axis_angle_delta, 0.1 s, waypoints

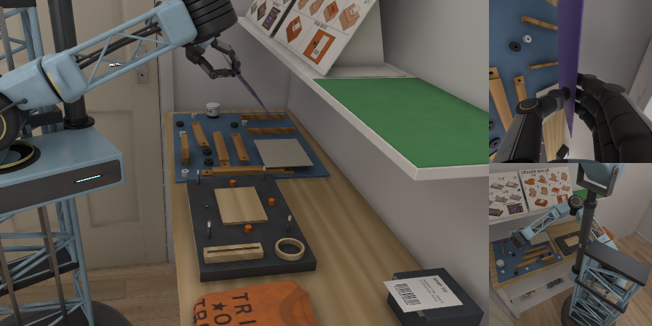R -132 754 250, 39 72 -57, 26 51 82, 0, tips 0 -11 174, 30 8 178, 0 8 178, -30 8 178. Base. Camera 1039 -95 621, -70 55 -45, 60 80 4

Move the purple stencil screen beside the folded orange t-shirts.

position: 2.7 -2.0 -0.1; rotation: -0.89 0.40 -0.23 0.5; thumb: 0.0 2.6 -1.4; index: 0.0 -1.5 -0.7; middle: 0.0 -1.8 -0.8; ring: 0.0 -1.5 -0.7
base: 0.0 0.0 0.0
